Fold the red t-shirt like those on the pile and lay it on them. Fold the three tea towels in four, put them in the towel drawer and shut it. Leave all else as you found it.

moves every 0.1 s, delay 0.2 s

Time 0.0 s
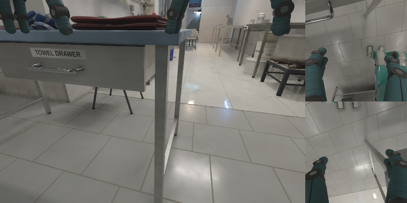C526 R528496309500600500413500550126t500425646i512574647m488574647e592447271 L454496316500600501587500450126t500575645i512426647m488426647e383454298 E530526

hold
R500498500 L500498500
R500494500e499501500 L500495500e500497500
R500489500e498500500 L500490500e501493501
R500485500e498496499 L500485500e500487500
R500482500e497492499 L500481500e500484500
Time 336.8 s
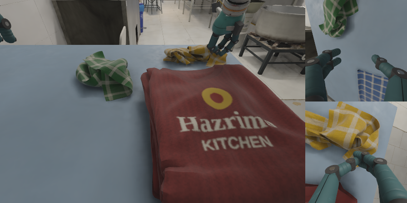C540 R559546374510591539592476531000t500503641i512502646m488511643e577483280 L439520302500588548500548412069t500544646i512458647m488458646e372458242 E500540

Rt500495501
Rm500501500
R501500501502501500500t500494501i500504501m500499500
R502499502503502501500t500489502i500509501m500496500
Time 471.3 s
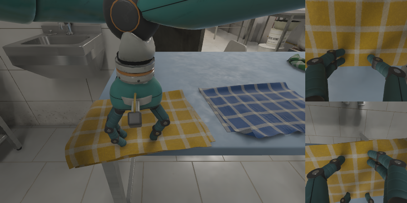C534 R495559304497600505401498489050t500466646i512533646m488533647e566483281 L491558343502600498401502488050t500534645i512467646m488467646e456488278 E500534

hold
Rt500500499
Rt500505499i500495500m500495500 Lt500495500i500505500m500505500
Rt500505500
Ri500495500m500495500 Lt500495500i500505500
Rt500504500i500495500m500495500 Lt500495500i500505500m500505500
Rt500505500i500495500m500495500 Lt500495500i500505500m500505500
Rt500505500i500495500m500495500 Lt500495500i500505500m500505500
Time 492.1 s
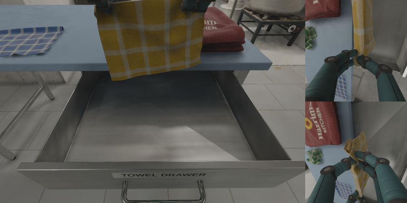C545 R520512324496592540500540408000t500491645i512505645m488504645e593449279 L482511324503592540501540408000t500509645i512496647m488494645e414482276 E500545

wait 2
R507501502502500500500 L507501502503500500500
R514506505504500500500 L515507505504500500500
R518512506505500500500 L518513505504500500500
R518516507504500500500 L517515505504500500500
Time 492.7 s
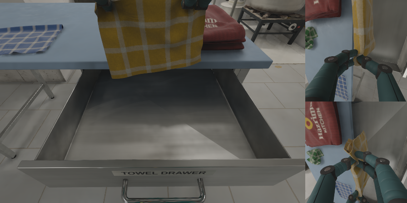C545 R521512325496591541500541409000t500491645i512505645m488504645e594449278 L483511325503591541501541409000t500509645i512496647m488494645e415482277 E500546

R517515506504500500500 L516515506504500500500
R516514506504500500500 L516515506504499500500
R517515506504500500500 L517515505504499500500
R517516506503500500500 L518515505504500500500
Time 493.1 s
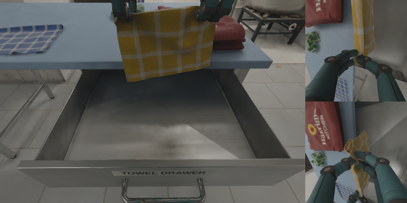C545 R530518328496588547500547412000t500491645i512505645m488504645e602453275 L491518328503588547501547412000t500509645i512496647m488494645e422486278 E500546

R517515506503501500500 L518515506504500500500
R516515507504501500500 L516515506504500500500
R514517507505500500500 L513517506505500500500
R512519507506500500500 L511519507505500500500
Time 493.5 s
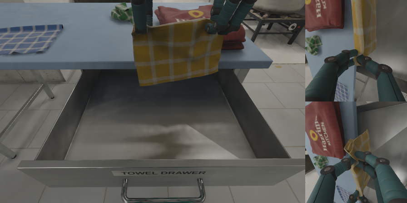C545 R537524330497586551500551414000t500491645i512505645m488504645e605456273 L498524330503586551502551414000t500509645i512496647m488494645e427489278 E500546

R510519508506500500500 L511520508505500499500
R509519508505500501500 L511520508506500499500
R509520508505500501500 L510520508506500500500
R511520508506500500500 L510520508506500500500e509507498
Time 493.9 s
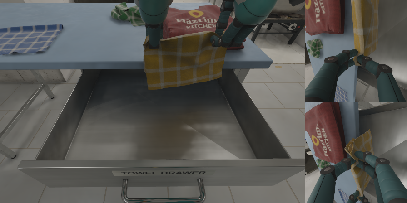C545 R542532334497581558500558419000t500491645i512505645m488504645e609462271 L504532334503582557502557418000t500509645i512496647m488494645e432493277 E500546

R510520508506500500500 L510520508506500500500
R509520508505500500500 L510519507505500500500
R506519506504500500500 L506519505504500500500
R502518503 L502519504
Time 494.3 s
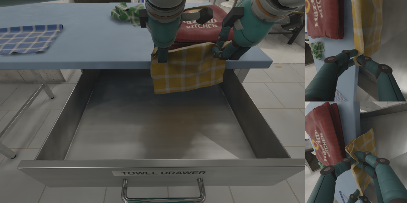C545 R547541338496576564499564424000t500491645i512505645m488504645e610468269 L508541338503576565502565424000t500509645i512496647m488494645e436497276 E500546

R500518502502500500500 L499519503
R499519503 L500518502501500500500
R500520502501500500500 L500518502502500500500
R500518501 L500518501
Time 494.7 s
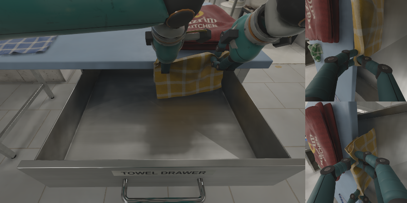C545 R548549340496573568499568426000t500491645i512505645m488504645e610475268 L510549340502574567502567426000t500509645i512496647m488494645e439501274 E500546

R500514495501500500500 L500515496501500499500
R500509490 L500510490
R500508487 L500507487e496504497
R500507487 L500507486
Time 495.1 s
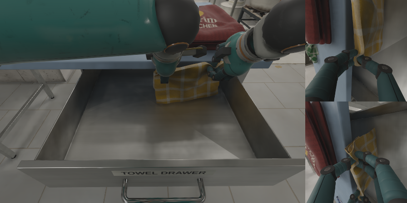C545 R548557340496573569500569427000t500491645i512505645m488504645e608480268 L510557340503573569502569427000t500509645i512496647m488494645e440505271 E500546

R500508487 L500508487
R500508487 L500509487
R500507487 L500508487
R500507487 L500507487
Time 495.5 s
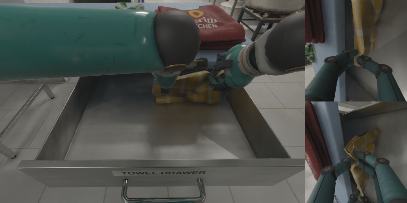C545 R548560334497572569500569428000t500491645i512505645m488504645e610483266 L510560334503572569502569428000t500509645i512496647m488494645e438507270 E500546

R500504492 L500504492
hold
L500500500
hold
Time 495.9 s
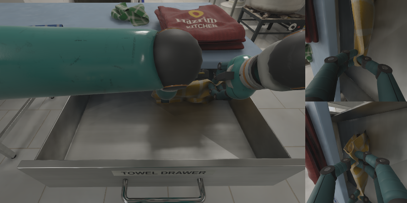C545 R548563329496572569500569428000t500491645i512505645m488504645e611485264 L510563329503572569502569428000t500509645i512496647m488494645e438510268 E500546

hold
L500500500
R500501500 L500500499
R501501499 L501501498
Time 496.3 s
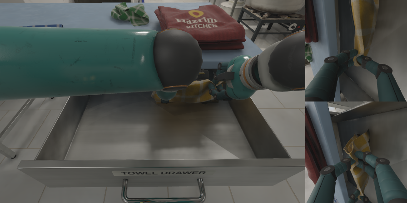C545 R548563329497572569500569428000t500491645i512505645m488504645e611485264 L510563329503572569502569428000t500509645i512496647m488494645e438510268 E500546

hold
R500500499
hold
hold
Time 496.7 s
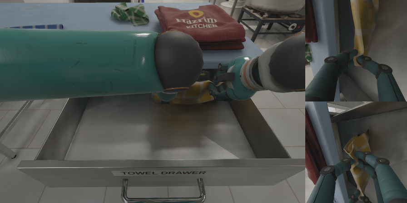C545 R548563329497572569500569428000t500491645i512505645m488504645e611486264 L510564328503572569502569428000t500509645i512496647m488494645e438510267 E500546

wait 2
R500503495 L500503495
R500507490499500501500 L500507490499500500500
R500509488 L500509488
R501507489499500500500 L500508489499500500500
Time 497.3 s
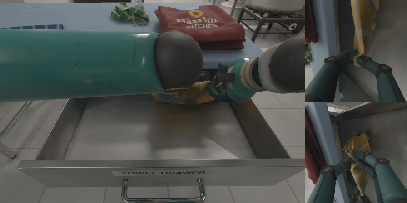C545 R548564328496572569500569428000t500491645i512505645m488504645e611486263 L510564328503572569502569428000t500509645i512496647m488494645e438511267 E500546

R500508489e499502499 L500509489e499502498
R500508489499500500500 L500508489499500500500e499502498
R500509489499500500500 L500508489
R500509489 L500509489499500500500
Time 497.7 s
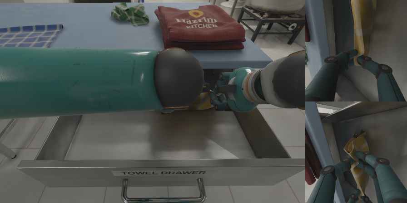C545 R548568323496574568499568426000t500491645i512505645m488504645e612488262 L510568323503574568502568426000t500509645i512496647m488494645e437513265 E500546

R500509491499500500500 L500509490499500500500
R500510492498500500500 L500510492498500500500
R500510493 L500510493
R500510493499500500500 L500510494499500500500
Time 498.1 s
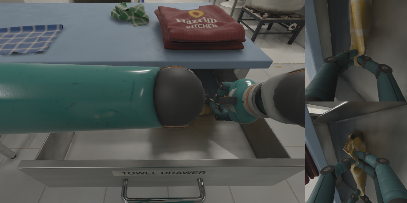C545 R549572318496574567499567425000t500491645i512505645m488504645e612490261 L510572318503574567502567425000t500509645i512496647m488494645e437515263 E500546

R500511493498500500500 L500511493499500500500
R500511493 L500511493499500500500
R500510493499500500500 L500510493498500500500
R500510494499500500500 L500510494
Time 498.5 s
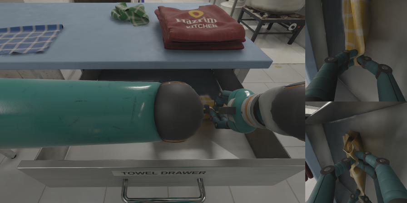C545 R549577315496576565499565424000t500491645i512505645m488504645e611493259 L510577314503576565502565424000t500509645i512496647m488494645e437518261 E500546

R500511495499500500500 L500511495499500500500
R500512496498500500500 L500512496499500500500
R500511497 L500511497499500500500
R500511497499500500500 L500511497499500500500e502500499
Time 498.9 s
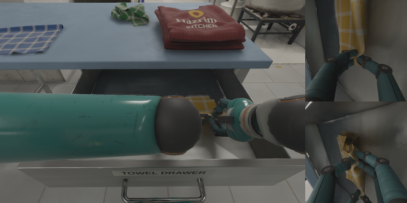C545 R549582312496577563499563423000t500491645i512505645m488504645e611496259 L510582312503577563502563423000t500509645i512496647m488494645e438520259 E500546

R500512497499500500500 L500512497498500500500
R500511498499500500500 L500510498
R499507498499500500500 L500507498
hold
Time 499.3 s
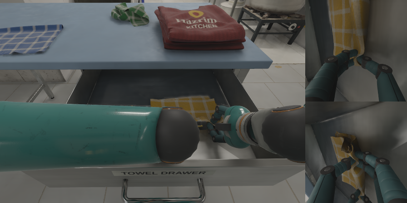C545 R549586311496578562499562422000t500491645i512505645m488504645e610498258 L510586311503578562502562422000t500509645i512496647m488494645e439520258 E500546

hold
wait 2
R501500500
hold
hold
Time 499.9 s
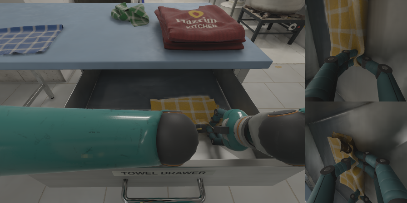C545 R548588311496579562499562421000t500491645i512505645m488504645e609499258 L510588310503579561502561421000t500509645i512496647m488494645e439521258 E500546

hold
R500499499498500500500t500521488i500486493m500486493 L500500499498500500500t500478488i500517491m500515493
R500499499497500500500t500511494i500495497m500495497 L500500499497501500500t500488494i500507495m500506497
R500500500497500500500t500499499i500505500m500506500 L500500499497501500500t500501499i500495499m500496500
R500500499497500500500t500495501i500508502m500508502 L500500499497500500500t500504500i500492500m500494501
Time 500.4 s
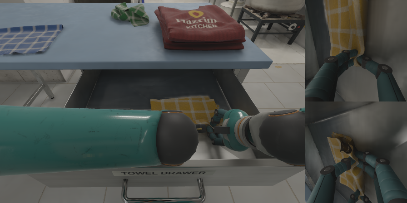C545 R549588310496579561499561420000t500491645i512505645m488504645e609499258 L510588310503580561502561420000t500509645i512496647m488494645e439521258 E500546

R500499499497500500500t500490501i500512502m500513502 L500499500497500500500t500509501i500488500m500490501
R500500499496500500500t500493501i500509501m500509501 L500499500497500500500t500507501i500491501m500493501
R500500499496499500500t500493500i500508500m500508500 L500499499496500500500t500507501i500492501m500493501
R500499499497499500500t500497500i500503500m500504500 L500499499496500500500t500504500i500496500m500496500
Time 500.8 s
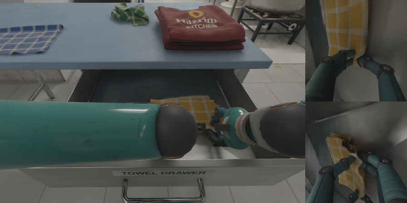C545 R549588310496582557499557418008t500487645i512512646m488512646e609497259 L510588310503582557501557418008t500513645i512488646m488488646e439520259 E500546

R500499498496500500500t500495500i500505500m500505500 L500499498496500500500t500505500i500495500m500495500
R500499498495500500500t500496500m500504500 L500499498495500500500i500497500
R500499498494500500500t500495500i500505500m500505500 L500498498495500500500t500505500i500495500m500495500
R500499497494500499500 L500499497495500500500
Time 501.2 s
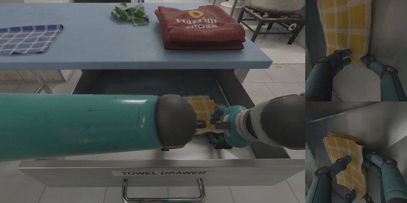C545 R549588309496585552500552415022t500480646i512519647m488519646e609495261 L510588309503585552501552414022t500520646i512481647m488481647e439519259 E500546

R500499497495500499500t500495500i500505500m500505500 L500499496494500500500t500505500i500495500m500495500
R500499497495500500500 L500499497494500500500
R500499497494500500500t500495500i500505500m500505500 L500499498495500500500t500504500i500495500m500495500
R500499497494500500500 L500499497495500500500t500503500
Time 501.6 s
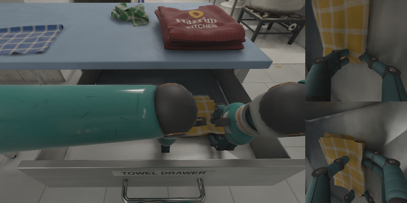C545 R548587308497589545500545411032t500475646i512524647m488524646e608492263 L510587307503589545501545410033t500526646i512476647m488476647e439519260 E500546

R500499497495500500500t500495500i500505500m500505500 L500499497494500500500t500505500i500495500m500495500
R501499497495500500500 L500499497494500500500
R500499498494500500500t500495500i500505500m500505500 L500499497495500500500t500505500i500495500m500495500
R500498498494499500500t500497500m500503500 L500498497495500500500
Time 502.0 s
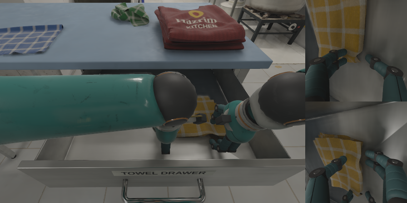C545 R549587306496593537500537407043t500469646i512529647m488529647e608490264 L510587306503593537501537407042t500530646i512471647m488471647e439518261 E500546

R500493496495499500500 L500493497495500500500
R501488496497500499500 L500488497496500500500e498493507
R500486496497500499500 L500486497497500500500
R500487496496500500500 L500487496497500500500
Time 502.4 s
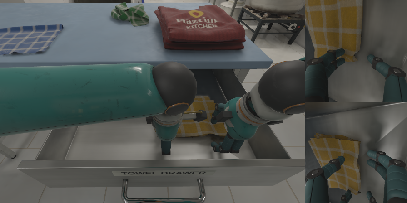C545 R549584305496596529500529404051t500465646i512534647m488533647e608485266 L510585304503596529502529404051t500535646i512467647m488466647e439516263 E500546

R500486496496500500500 L500486496497500500500
R500486496497500500500 L499486496496500501500
R500486497497500500500 L500486496497500500500
R501485497497500500500 L500485497497500500500
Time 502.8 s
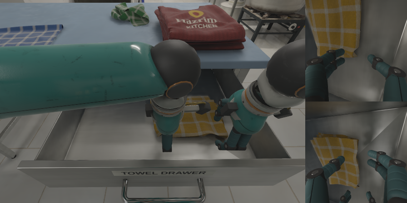C545 R549578303497597524500524403051t500465646i512534647m488533647e609480267 L510578302503597524501524403051t500535646i512466647m488466647e438514265 E500546

R500477499497500500500 L500478499497500500500
R500470502497500500500 L500469502497500500500
R500467504497500500500 L500466503497500500500
R500467504497500500500 L500467504497500500500
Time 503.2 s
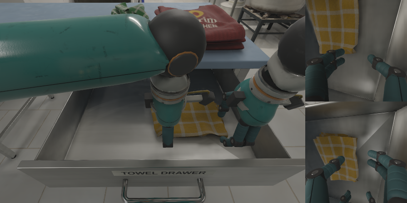C545 R549569302496598520500520402051t500465646i512534647m488533647e611473268 L510570301504598520501520402051t500535646i512466647m488466647e437510267 E500546

R501466503497500500500 L500467504497500500500e501483512
R501466504497500499500i500499500 L500466504497500500500t500499500i500501500m500501500
R500467504497500499500 L500466504497500500500
R500467503497500500500 L500467503
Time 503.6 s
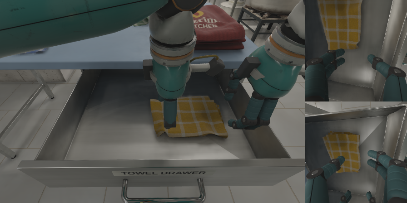C545 R549556303496599516500516401051t500465646i512534647m488533647e612465268 L510556303504599516501516401051t500535646i512466647m488466647e437505271 E500546

R501466504498500500500 L500467503498500501500
R500469504498500500500 L500469503497500501500e503479511
R500482502 L500481502e500483508
R500495500
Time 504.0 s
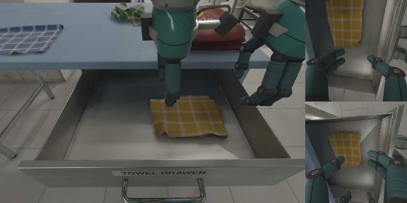C545 R549541304496599513500513401051t500465646i512533647m488533647e614457267 L510541304503599513501513401050t500534646i512467647m488467647e438499275 E500546

R500500500 L500501500
hold
hold
hold
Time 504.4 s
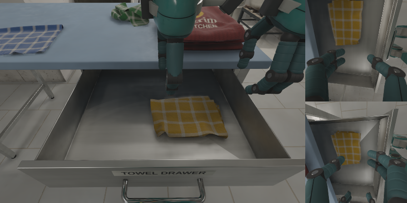C545 R549537305496599511500511401051t500465646i512533647m488533647e614454267 L510537304503599511501511401050t500534646i512467647m488467647e438494277 E500546

R500500501 L500500501
R500500502 L500499502
hold
hold
hold
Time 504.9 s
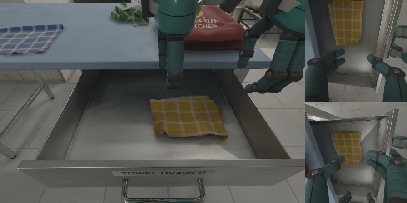C545 R549536305496599511500511401051t500465646i512533647m488533647e614454267 L510536305503599511501511401050t500534646i512467647m488467647e438494277 E500546

hold
B500502500
B500505500
R499500500 B500507500
B500510500
B500512500
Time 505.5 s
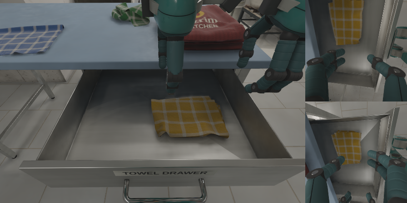C545 R549536305496599511500511401051t500465646i512533647m488533647e614454267 L510536305503599511501511401050t500534646i512467647m488467647e439494277 E500546

B500515500
B500517500
B499519500
B499521500
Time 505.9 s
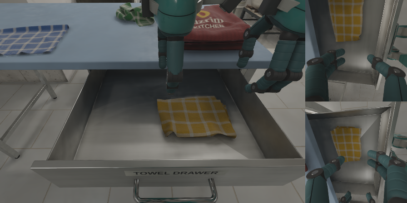C545 R549537305496599511500511401051t500465646i512533647m488533647e613454267 L510536305503599511501511401050t500534646i512467647m488467647e438494277 E500546

L500500500 B500523500
B500526500
B500527500
B500529500
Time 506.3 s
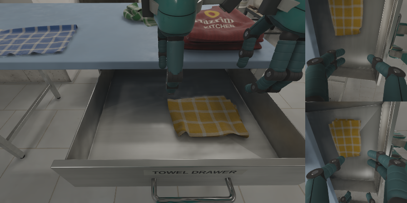C545 R549536305496599511500511401051t500465646i512533647m488533647e615454267 L510536305503599511501511401050t500534646i512467647m488467647e440494277 E500546

B499531500
B499532499
B500533499
B500535500
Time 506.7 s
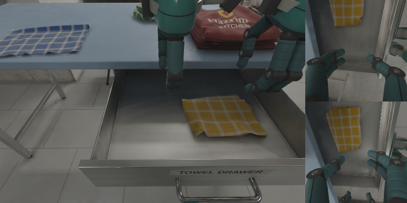C545 R549537305496599511500511401051t500465646i512533647m488533647e615454267 L510536305503599511501511401050t500534646i512467647m488467647e440494277 E500546

B499536500
B499537500
B500537500
B500538500
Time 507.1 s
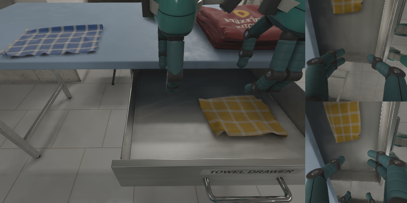C545 R549537305496599511500511401051t500465646i512533647m488533647e615454267 L510536305503599511501511401050t500534646i512467647m488467647e440494277 E500546

B499539500
B499540500
B500539500
B500539500
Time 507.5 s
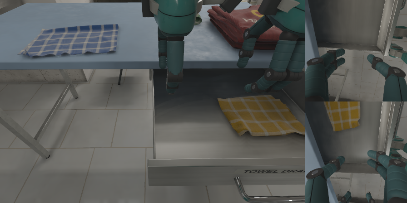C545 R549537305496599511500511401051t500465646i512533647m488533647e616454267 L510536305503599511501511401050t500534646i512467647m488467647e441494277 E500546

B499540500
B499539499
B500539499
B500539500
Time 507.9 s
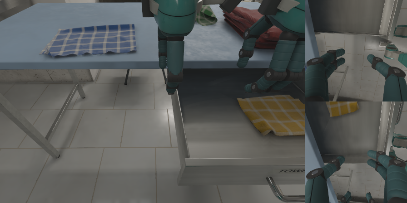C545 R549537305496599511500511401051t500465646i512533647m488533647e616454267 L510536305503599511501511401050t500534646i512467647m488467647e441494277 E500546

B499538500
B499536500
B500535500
B500534500
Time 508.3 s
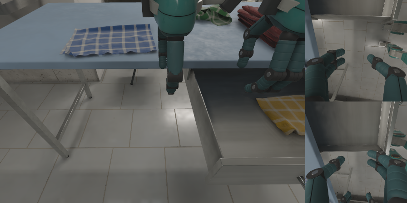C545 R549537305496599511500511401051t500465646i512533647m488533647e616454267 L510536305503599511501511401050t500534646i512467647m488467647e441494277 E500546

B500533500
B499532500
B499531500
B500529500
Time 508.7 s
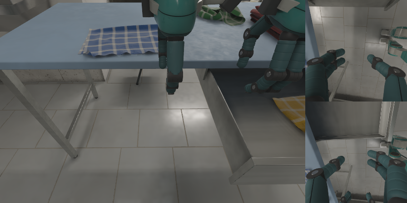C545 R549536305496599511500511401051t500465646i512533647m488533647e615454267 L510536305503599511501511401050t500534646i512467647m488467647e440494277 E500546

B500527500
B500524500
B500522500
B500521500
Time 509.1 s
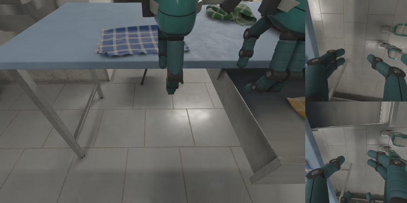C545 R549536305496599511500511401051t500465646i512533647m488533647e614454267 L510536305503599511501511401050t500534646i512467647m488467647e439494277 E500546

B499519499
B499516499
B500514500
B500511501
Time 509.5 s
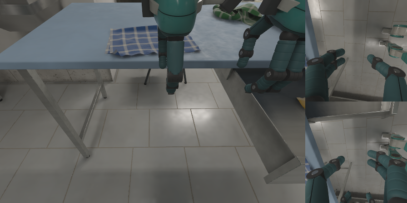C545 R549536305496599511500511401051t500465646i512533647m488533647e615454267 L510536305503599511501511401050t500534646i512467647m488467647e440494277 E500546

B500509500
B500507500
B500504500
hold
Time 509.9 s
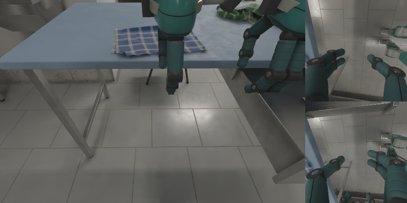C545 R549536305496599511500511401051t500465646i512533647m488533647e614454267 L510536305503599511501511401050t500534646i512467647m488467647e439494277 E500546

B506501500
B517502500
B530503500
B542503500
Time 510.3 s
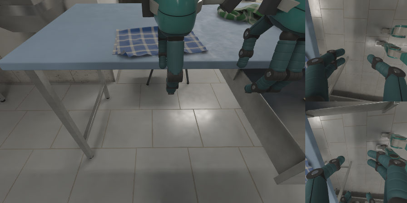C545 R549536305496599512500512401051t500465646i512533647m488533647e613454268 L510536305503599512501512401050t500534646i512467647m488467647e438494278 E500546

B552504500
B558505500
B561505500
B562505500
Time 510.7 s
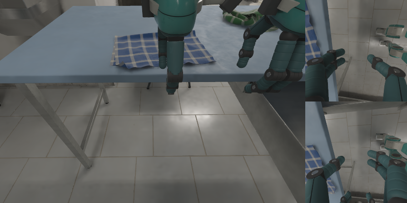C545 R549537305496599511500511401051t500465646i512533647m488533647e614454264 L510536305503599511501511401050t500534646i512467647m488467647e439494274 E500546

B559505500
B554504500
B546503500
B536503500
